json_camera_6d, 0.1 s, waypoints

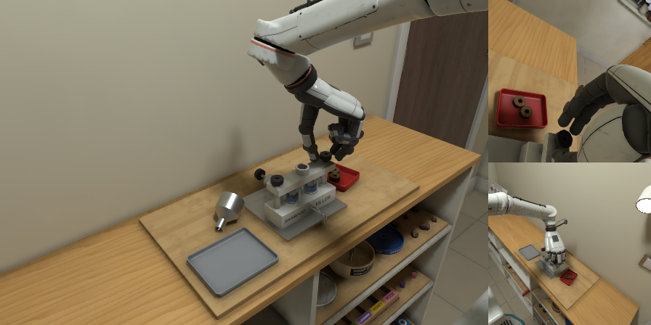R 185 -24 847, 4 86 51, 95 -19 24, 33, tips 22 39 176, 34 94 178, 9 94 178, -14 58 91, -31 56 82. Base. Camera 577, -4 -85 -52
{"arm": {"position": [0.185, -0.024, 0.847], "rotation": [-0.302, -0.477, 0.825, 0.952, -0.186, 0.241], "gripper": 0.033, "thumb": [0.022, 0.039, 0.176], "index": [0.034, 0.094, 0.178], "middle": [0.009, 0.094, 0.178], "ring": [-0.014, 0.058, 0.091], "little": [-0.031, 0.056, 0.082]}, "base": [0.000, 0.000, 0.000]}

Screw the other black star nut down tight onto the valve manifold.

{"arm": {"position": [0.185, -0.024, 0.847], "rotation": [-0.689, -0.352, 0.633, 0.723, -0.388, 0.572], "gripper": 0.033, "thumb": [0.022, 0.039, 0.176], "index": [0.034, 0.094, 0.178], "middle": [0.009, 0.093, 0.177], "ring": [-0.014, 0.058, 0.093], "little": [-0.031, 0.056, 0.084]}, "base": [0.001, 0.001, 0.000]}
